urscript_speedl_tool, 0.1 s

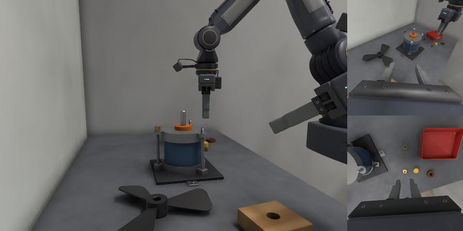R 98 116 778, 0 100 1, 10 -1 100, 24. L 187 78 420, -64 53 55, 65 0 76, 56. Base. Camera 235, 0 15 99, 100 1 0

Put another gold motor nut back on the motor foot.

speedl(in_tool([0.002, -0.003, 0.174, -0.03, -0.03, -1.19]), a=5) # right
rq_move(198) # right
speedl(in_tool([0.000, 0.000, 0.000, 0.00, 0.00, 0.00]), a=5) # left
rq_move(126) # left
set_base([0.000, 0.000, 0.00])
